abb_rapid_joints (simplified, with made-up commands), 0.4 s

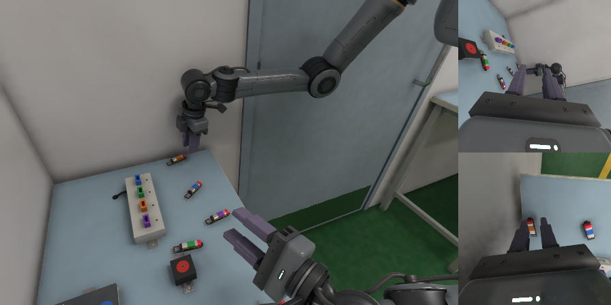R joints 24 11 9 71 -6 -89 -17, 577 -412 60, 10 -13 -99, -18 97 -15, 26. L joints 52 24 -90 57 15 41 -53, 624 -10 172, 32 -95 0, -42 -14 90, 36. Torso joints 528. Base. Camera 767 232 547, -36 -71 -61, -90 44 2
T_ROB_R: MoveAbsJ [23.6,11.0,8.7,71.2,-6.1,-89.0,-16.5], v10, fine, tool0;
T_ROB_R: g_MoveTo 25.8;
T_ROB_L: MoveAbsJ [52.0,24.0,-89.8,56.9,15.0,40.9,-52.8], v10, fine, tool0;
T_ROB_L: g_MoveTo 35.5;
Set_torso [527.7];
Set_base [0.0,0.0,0.0];

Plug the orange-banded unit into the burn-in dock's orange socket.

T_ROB_R: MoveAbsJ [31.9,13.9,0.6,54.1,-1.9,-83.9,-11.6], v200, fine, tool0;
T_ROB_R: g_MoveTo 31.6;
T_ROB_L: MoveAbsJ [52.4,24.1,-90.8,57.1,16.2,40.6,-55.4], v10, fine, tool0;
Set_base [0.0,-0.2,0.0];
